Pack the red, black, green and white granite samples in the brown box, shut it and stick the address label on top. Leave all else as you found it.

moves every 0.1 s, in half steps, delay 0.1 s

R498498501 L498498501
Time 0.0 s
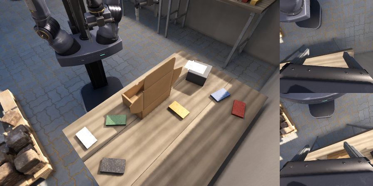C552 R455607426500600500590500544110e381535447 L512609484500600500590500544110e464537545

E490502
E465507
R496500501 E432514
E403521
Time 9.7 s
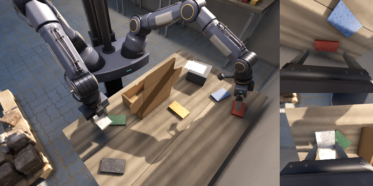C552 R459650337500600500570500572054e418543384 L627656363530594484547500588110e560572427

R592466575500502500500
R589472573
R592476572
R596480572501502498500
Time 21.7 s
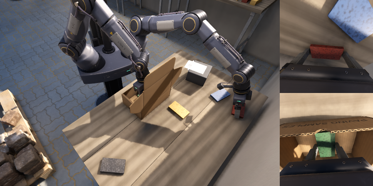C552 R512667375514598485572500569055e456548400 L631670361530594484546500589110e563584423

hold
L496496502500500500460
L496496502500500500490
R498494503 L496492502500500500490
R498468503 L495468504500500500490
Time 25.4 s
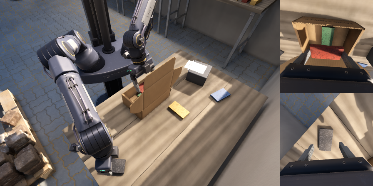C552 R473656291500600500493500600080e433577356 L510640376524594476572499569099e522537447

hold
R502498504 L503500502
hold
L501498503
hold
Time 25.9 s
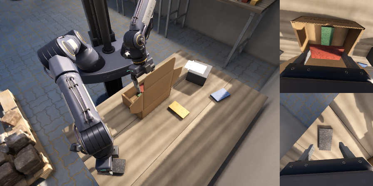C552 R473656291500600500493500600080e433577356 L511640376524594476572499570099e523537447

hold
R502518501500512500500 L502524501
R504540498500524500500 L504552498
R504550498500522500500 L504568498
R501546498498514499500 L502570501
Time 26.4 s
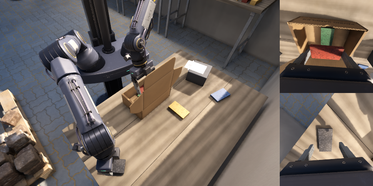C552 R474660291500600501501499600080e434580355 L511646376524594476572500570099e522538443

R501542503500508500500 L498560503
R501538503 L498546503
R501522503 L500536504
R499506502 L500528504
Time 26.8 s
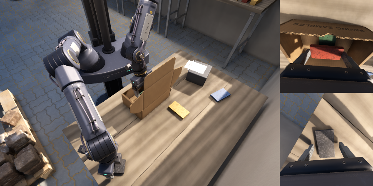C552 R474670291500600501508499600080e435584353 L511659375524594476572499570099e518542433

L499514502
hold
hold
L501498503
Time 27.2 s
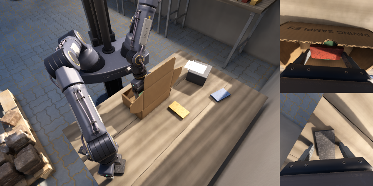C552 R474671291500600501508499600080e435585353 L511663375524594476572499570099e516543430

R501498503498500499460 L501500503500500500511
R501498503498500499460
R499498502500500500460
R499498502500500500460
R499498502500500500460
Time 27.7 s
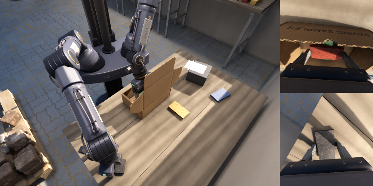C552 R474671291500600500508500600059e435585353 L511663376524594476572499570103e516543430

R500498504500500500490
R500494504500500500490 L499492502
R498470506500500500490 L499468502499498502500
R497442512500502500500 L501438503497494505500
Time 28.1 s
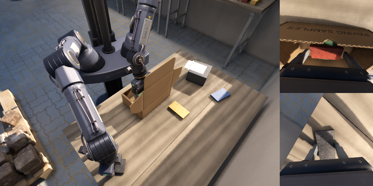C552 R474671291500600500508500600054e435584353 L511663376524594476572499570110e517543430

R494424536500506500500 L506410513495484511500
R487422563500512500500 L510398525494474520500
R479436586500516500500 L516412538491464530500
R475452600500520500500 L522432547489454536500
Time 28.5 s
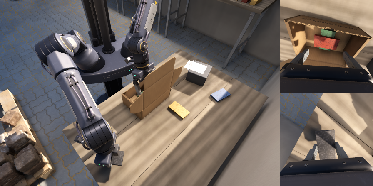C552 R472657298500600500513500599054e431571359 L512646378519595475563508577110e524537446

R473460606502520501500 L527452550491450537500
R475460607502520501500 L526466552490450539500
R478462609500522500500 L526476552488450537500
R486462609500522500500 L528478553488450537500
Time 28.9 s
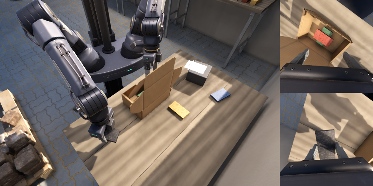C552 R467648319500600500527500596054e423552373 L518634388502596471528527592110e530535469

R506468608502524501500 L528480553490450539500
R531474605502524501500 L528480553490450539500
R559484594502524501500 L528478549488450537500
R577490584500522500500 L531474545488450537500
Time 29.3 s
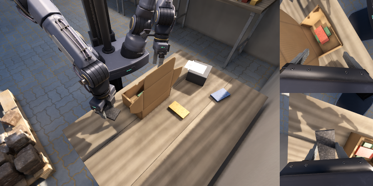C552 R468642342500600500543500590054e418542386 L524630399488591462484536592110e528535488

R586496573500520500500 L531472541491452537500
R589498568501520498500 L530468535491452537500
R589500568501522498500 L530464528490450539500
R589500568500522500500 L530460524488450537500
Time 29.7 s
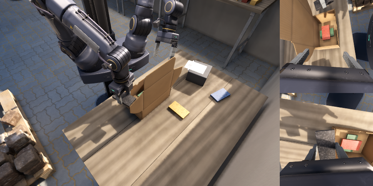C552 R486641359500600500557500582054e428541391 L530624408480583448442533575110e521538504

R587498564500520500500 L533454519488450537500
R580498560500518500500 L534452514489450536500
R558498546501514498500 L532452506490454534500
R541498533499508497500 L528452501491458532500
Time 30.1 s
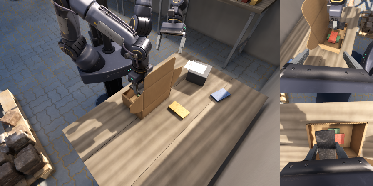C552 R505641372499600500569500572054e442543395 L538615411480572434412517545110e514541513

R518498516499504497500 L522462499492468524500
R506498506 L514472500495478516500
L504484500497490508500
R497498501500500500500
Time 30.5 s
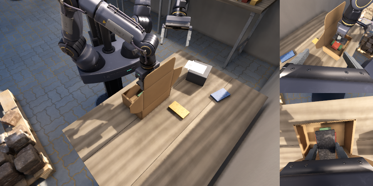C552 R511641377500600500572500569054e446544397 L543607412485565426402501521110e510542516

R497498501
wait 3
R496498500
R494498498 L493500500
hold
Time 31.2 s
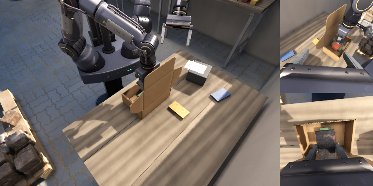C552 R511641376500600500572500569054e446544397 L544606411485565425402500520110e510542516

hold
hold
R501520498
R503544495500498500500
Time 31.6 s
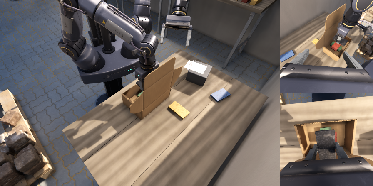C552 R511641376500600500572500569054e445544397 L543607411485565425402500520110e510542516

R500560496
R500560500
R499550502
R497536501
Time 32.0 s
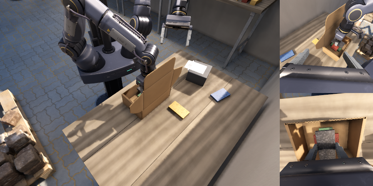C552 R511653375500600500571500570054e451548394 L543606411485565425402500520110e510542516

R497530501
R496526502
R496514502
R497502501
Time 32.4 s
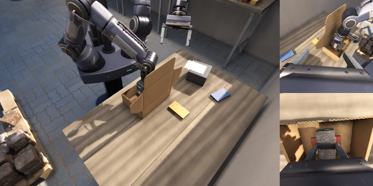C552 R511661375500600500572500570054e454551393 L543606411485565425402500520110e510542516

hold
hold
R497498501500500500526
hold
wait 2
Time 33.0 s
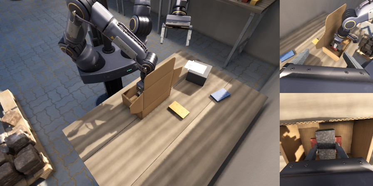C552 R511661375500600500571500570056e455551393 L543607411485565425402500520110e510542516

hold
hold
R497484501
R496458500
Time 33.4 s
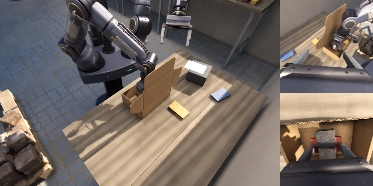C552 R511661375500600500572500570080e455551393 L543606411485565425402500520110e510542516

R482434495
R458418488
R431428478
R408450466
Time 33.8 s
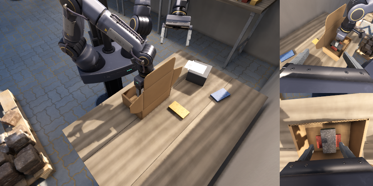C552 R508649374500600500571500570080e446545394 L543606411485565425402500520110e510542516

R394474462
R391486460
R391490462
R390490461
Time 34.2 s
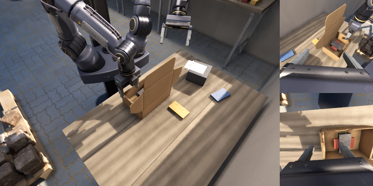C552 R487642366501600500571500570080e428539395 L543606411485565425402500520110e510542516

R391490462
R397490464
R415492470
R438494478
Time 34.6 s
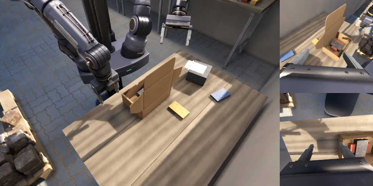C552 R464640358501600500571499570080e412536397 L543606411485565425402500520110e510542516

R461496487
R482498495
hold
hold
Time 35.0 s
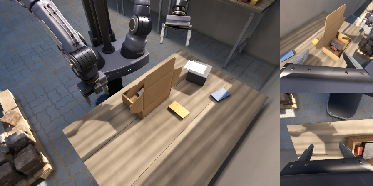C552 R455639354500600500571500570080e407536398 L543606411485565425402500520110e510542516

hold
hold
R502498501
hold
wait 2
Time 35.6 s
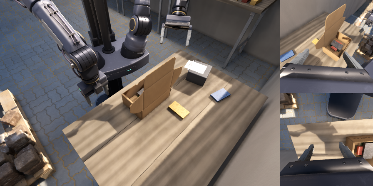C552 R455639354500600500572500570080e407536398 L543606411485565425402500520110e510542516

R499504502 L499502502
R499516502e503514502 L499514502e499516502
R499532502e503532502 L499532502e499534502
R499546502e503544499 L499546502e500544500
R500550500e505544496 L499550502e503544499
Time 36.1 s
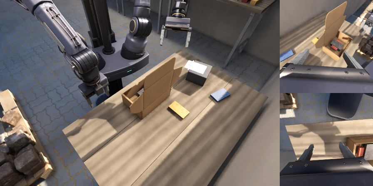C552 R455643355500600500571500570080e408539398 L543610411485565425402500520110e510545516

R498546499e502542497 L497546501e503542499
R499542502e500542500 L497542501e500542500
R499540502e499542502 L499542502e500542500
R499540502e499542502 L499540502e500542500
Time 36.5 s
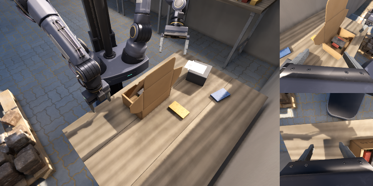C552 R455653354500600500571500570080e408549397 L543620411485565425402500520110e511554516

R497530501e495540504 L499530502e496542502
R497516501e494528506 L499516502e493532503
hold
hold
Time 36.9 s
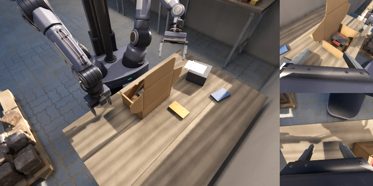C552 R455660354500600500572500570080e408557398 L543627411485565425402500520110e510563516

hold
hold
R499500502
B498496507
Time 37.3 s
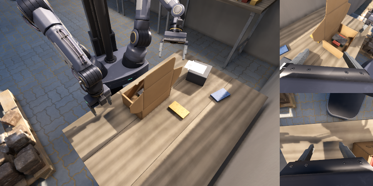C552 R455660354500600500572500570080e408557398 L543627411485565425402500520110e510563516

B493487522
B487477540
L492496502 B483468554
B481463563
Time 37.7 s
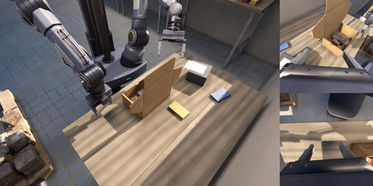C552 R457660355500600500567500574080e406557396 L541627417489565424401500514110e501563520

B480462565
B482466560
B485471551
B489480535
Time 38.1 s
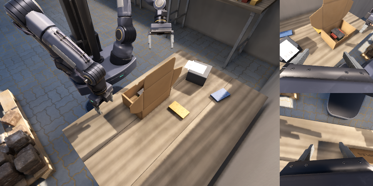C552 R458660358500600500552500585080e402557389 L530627435504565424400500495110e472563528

B494490517
hold
hold
hold
